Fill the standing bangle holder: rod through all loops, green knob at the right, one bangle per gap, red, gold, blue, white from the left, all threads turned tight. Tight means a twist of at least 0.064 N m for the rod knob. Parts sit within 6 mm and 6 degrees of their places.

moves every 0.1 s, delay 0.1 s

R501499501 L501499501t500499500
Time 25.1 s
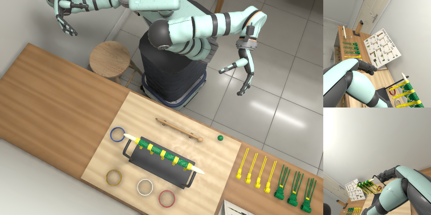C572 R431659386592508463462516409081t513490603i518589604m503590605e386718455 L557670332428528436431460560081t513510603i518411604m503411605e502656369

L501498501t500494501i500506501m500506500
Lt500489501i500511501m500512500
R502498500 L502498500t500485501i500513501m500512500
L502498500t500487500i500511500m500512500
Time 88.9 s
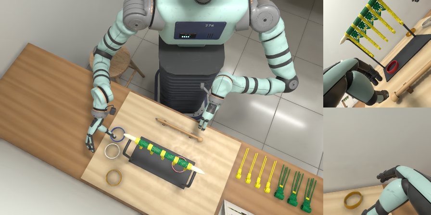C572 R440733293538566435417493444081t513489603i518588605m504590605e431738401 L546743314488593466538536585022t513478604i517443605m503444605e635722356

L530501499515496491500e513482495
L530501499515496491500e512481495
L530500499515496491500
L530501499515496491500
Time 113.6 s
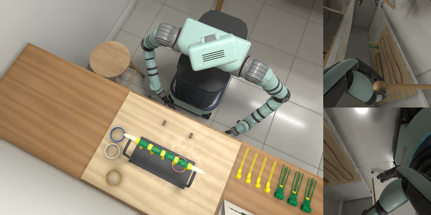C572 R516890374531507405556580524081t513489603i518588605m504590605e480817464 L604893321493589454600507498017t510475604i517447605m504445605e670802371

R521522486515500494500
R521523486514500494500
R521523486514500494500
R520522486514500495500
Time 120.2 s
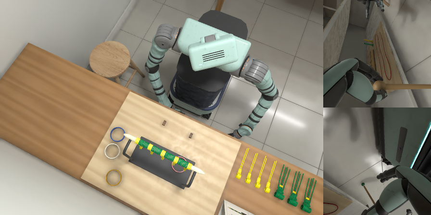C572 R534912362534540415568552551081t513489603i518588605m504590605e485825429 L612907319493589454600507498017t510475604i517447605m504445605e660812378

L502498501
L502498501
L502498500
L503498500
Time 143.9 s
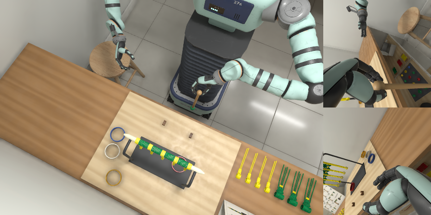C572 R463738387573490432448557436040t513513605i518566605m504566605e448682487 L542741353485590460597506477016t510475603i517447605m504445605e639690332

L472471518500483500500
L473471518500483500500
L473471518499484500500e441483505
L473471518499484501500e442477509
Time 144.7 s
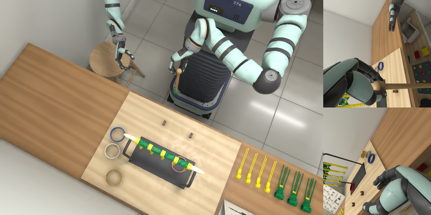C572 R463738387573490432448557436040t513513605i518566605m504566605e448682487 L517716368507590457596505528016t510475603i517447605m504445605e590676337

L473471518500484501500
L475472517500484501500
L476473516500485501500
L480477514500488501500
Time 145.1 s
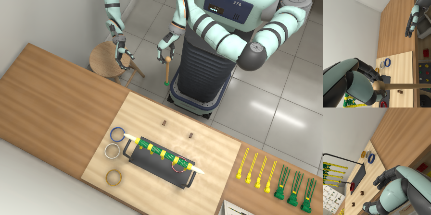C572 R463738387573490432448557436040t513513605i518566605m504566605e448682487 L506706375517590460587505548016t510475603i517447605m504445605e572660350

L484481511500490501500
L490486507500493500500
L494491505500496500500
L498495502
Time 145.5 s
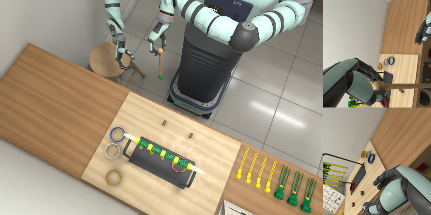C572 R463738387573490432448557436040t513513605i518566605m504566605e448682487 L499698379523590463579505562016t510475603i517447605m504445605e565651362

hold
L502498501500500501500
hold
hold
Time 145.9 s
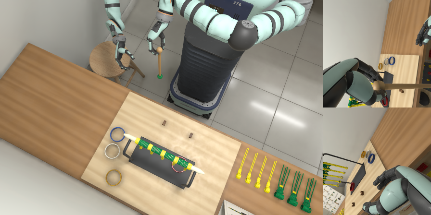C572 R463738387573490432448557436040t513513605i518566605m504566605e448682487 L498697380523590464577506563016t510475603i517447605m504445605e564650363

hold
hold
R502498500 L502499500
L503499499
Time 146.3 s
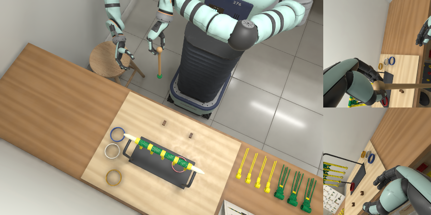C572 R463738387573490432448557436040t513513605i518566605m504566605e448682487 L498697380523590464578506563016t510475603i517447605m504445605e564650363

hold
L502498501
hold
hold
Le497511499
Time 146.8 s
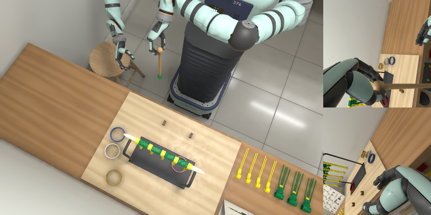C572 R463738387573490432448557436040t513513605i518566605m504566605e448682487 L498697380523590464578506563016t510475603i517447605m504445605e564650363

Le496524495
Le495531495
Le495532497
Le495527500
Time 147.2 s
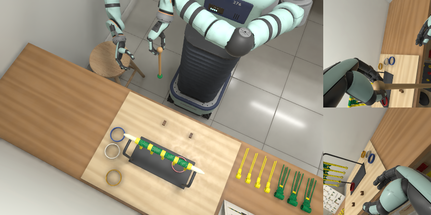C572 R463738387573490432448557436040t513513605i518566605m504566605e448682487 L498697380523590464578505563016t510475603i517447605m504445605e563658361

hold
hold
hold
B502498504
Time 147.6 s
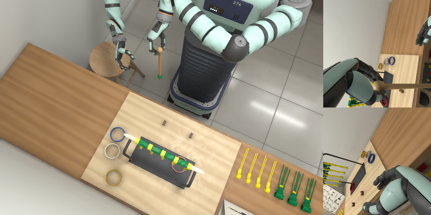C572 R463738387573490432448557436040t513513605i518566605m504566605e448682487 L498697380523590464578506563016t510475603i517447605m504445605e562665361

B508492515
B517484530
B525476544
B532470555
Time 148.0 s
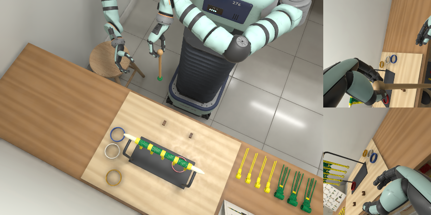C572 R462737381576490436451557434040t513513605i518566605m504566605e441682479 L498697375524590464574506567016t510475603i517447605m504445605e561665358

B538466564
B540464569
R503497499 B540464568
B538466565
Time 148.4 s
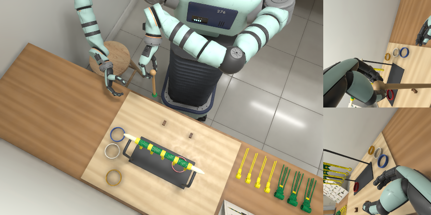C572 R455738351587490451465557426040t513513605i518566605m504566605e418682444 L491698352531590470561505579016t510475603i517447605m504445605e558665348

B533470557
B526476545
B517483531
B508491515
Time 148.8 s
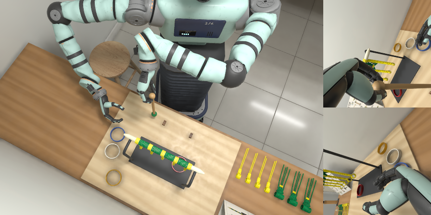C572 R456738322594490467478558421040t513513605i518566605m504566605e402682409 L491698329536590476546505589016t510475603i517447605m504445605e558664338

hold
hold
hold
hold
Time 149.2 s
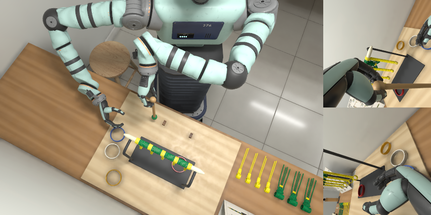C572 R457737320595490469480557420040t513513605i518566605m504566605e400681404 L492697328536590476544506590016t510475603i517447605m504445605e558664337

hold
hold
hold
hold
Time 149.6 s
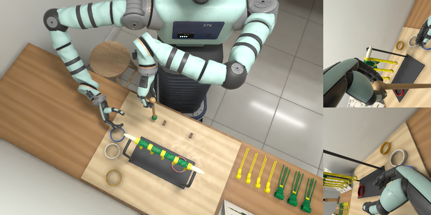C572 R456738319595490469480557421040t513513605i518566605m504566605e400682403 L491698327536590477544505590016t510475603i517447605m504445605e557665337

L503500502
L503502501500500501500e502500499
L503505501501500501500e504500498
L504508501501500502500e503501498
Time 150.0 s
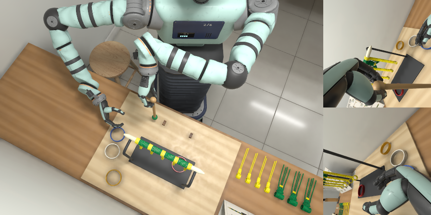C572 R456737319595490469480557421040t513513605i518566605m504566605e400682404 L492698327536591477544506590016t510475603i517447605m504445605e558664337

L505509501502500502500e505503497
L507508500502500503500e507504496
L508507500502500503500e509504495
L508505498502500503500e510503495
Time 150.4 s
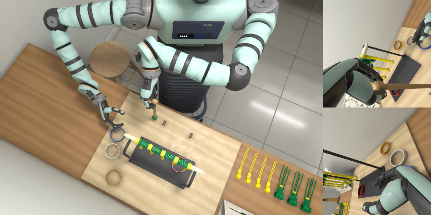C572 R456737319595490469480557421040t513513605i518566605m504566605e400682404 L493703327533592479544505590016t510475603i517447605m504445605e561665335

L509504497502500504500
L512503496502500505500
L516503494503500506500
L521504491504500508500
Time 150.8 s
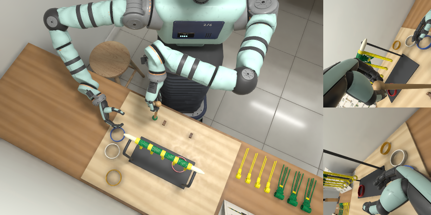C572 R456737319595490469480557421040t513513605i518566605m504566605e400682404 L496705326528594481543505590016t510475603i517447605m504445605e567667332

L526505489505500510500
L529507487506500512500
L530509487506500512500e544537495
L530510487506499512500
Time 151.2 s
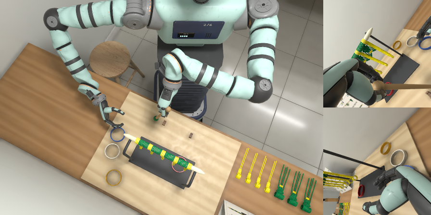C572 R456737319595490469480557421040t513513605i518566605m504566605e400682404 L505707322515598487543505590016t510474603i517447605m504445605e583677328

L529512487506499512500t504494497
L528514487506500512500
L527516488506500513500
L527517488506500513500t503496498
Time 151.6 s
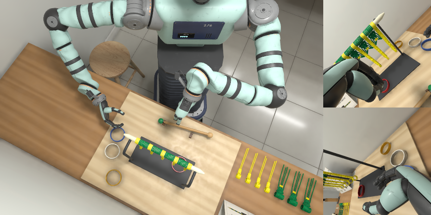C572 R456737319595490469480557421040t513513605i518566605m504566605e400682404 L518714315493600498542505591000t513461599i517455603m504452602e603693329

L526519489506500512500
L524521489506500512500
L522523490506500513500
L521524491506500513500e525531529
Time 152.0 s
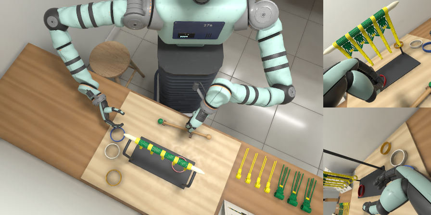C572 R456737319595490469480557421040t513513605i518566605m504566605e400682404 L529723310474596507541504591000t513461599i517455603m504452602e619707338

L520525491506500512500e521528529
L519526492506500512500e518525528
L518527493506500513500
L516528493506500513500
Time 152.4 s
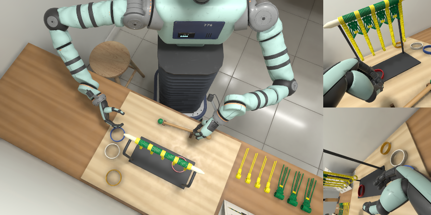C572 R456737319595490469480557421040t513513605i518566605m504566605e400682404 L537734306457589517541503591000t513461599i517455603m504452602e629720351

L513526495506499511500
L510521497505499509500
L507515498503500507500
L505509498501500505500
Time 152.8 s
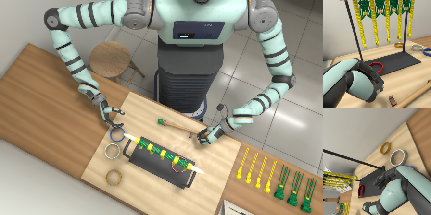C572 R456737319595490469480557421040t513513605i518566605m504566605e400682404 L542744304444579523540502592000t513461599i517455603m504452602e633727360

L503504500
hold
hold
hold
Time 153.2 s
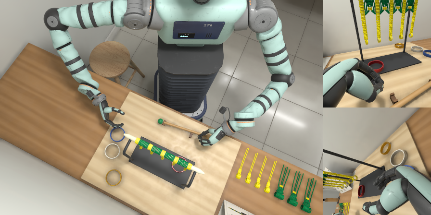C572 R456737319595490469480557421040t513513605i518566605m504566605e400682404 L543748303439575525540502592000t513461599i517455603m504452602e633728363

hold
L499499502499499499500t499514505i501490502m499493503
L498499504497499497500t499516505i501489502m499491503
L497500508493498495500t499515505
L495500511490496493500
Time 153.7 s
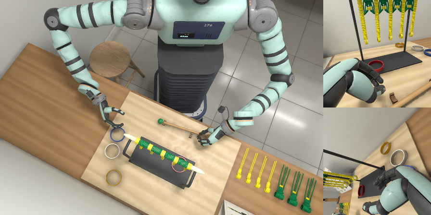C572 R456737319595490469480557421040t513513605i518566605m504566605e400682404 L543748303440576523539503592004t513467601i517451604m504449604e633729363

L493500513488495492500
L493501514487494491500
L492501514486494490500
L492502514485494490500
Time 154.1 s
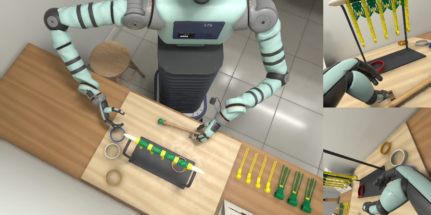C572 R456737319595490469480557421040t513513605i518566605m504566605e400682404 L540749307448585507534513593022t512478605i518444605m503444605e630734367

L492502515485494490500
L492502515485494490500
L492502515485494490500
L492502514486494490500
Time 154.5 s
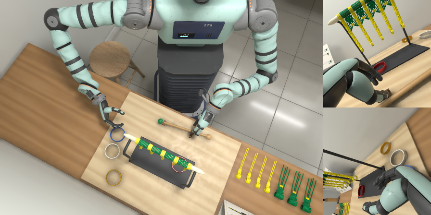C572 R456737319595490469480557421040t513513605i518566605m504566605e400682404 L536751313464591480529531591022t512478605i518444605m503444605e622742375

L493502512487494491500
L495502511489495492500
L496501509492497494500
L498500505495498497500
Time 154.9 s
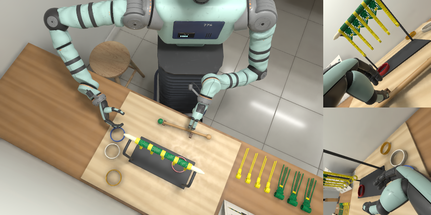C572 R456737319595490469480557421040t513513605i518566605m504566605e400682403 L534752318479589460526544586022t512478605i518444605m503444605e615748382

L499499503498499499500
hold
hold
hold
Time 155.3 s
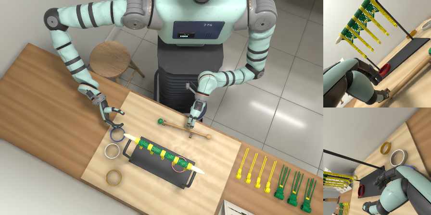C572 R456737319595490469480557421040t513513605i518566605m504566605e400682403 L533753319483588456526547584022t512478605i518444605m503444605e613749383

hold
L501501499
L501504498
L500507497499500500500
L499510495
L499511494
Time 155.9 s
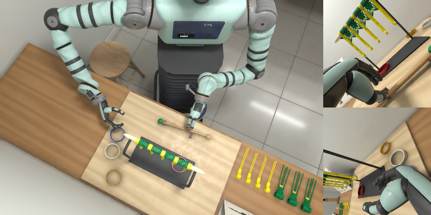C572 R456737319595490469480557421040t513513605i518566605m504566605e400682403 L533755318483588456526548584022t512478605i518444605m503444605e613749383

L499511495
L499510496
L498508496e500497495
L499506497
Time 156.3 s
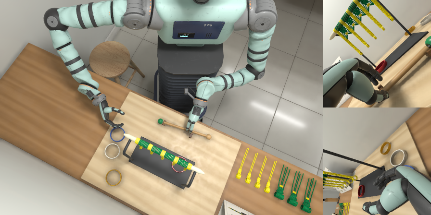C572 R456737319595490469480557421040t513513605i518566605m504566605e400682403 L532760315483588455526548584022t512478605i518444605m503444605e613748382

L500505497
L500504499
L500502500
hold
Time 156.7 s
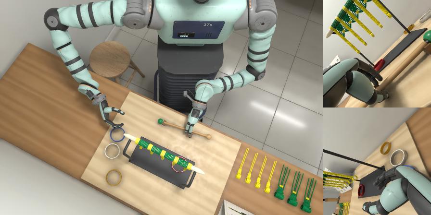C572 R456737319595490469480557421040t513513605i518566605m504566605e400682404 L531763313483588455526548584022t512478605i518444605m503444605e613748381

Lt501500500
hold
hold
L501499499
L500499499t501501500
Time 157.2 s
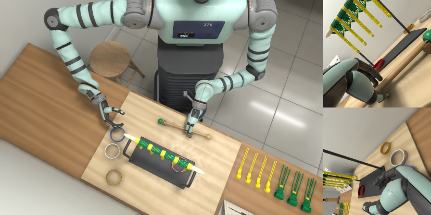C572 R456737319595490469480557421040t513513605i518566605m504566605e400682404 L531763313483588455526548584021t512477605i518444605m503444605e613748381

hold
L500499500
hold
L501500500
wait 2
Lt500496500i500504500m500505500
hold
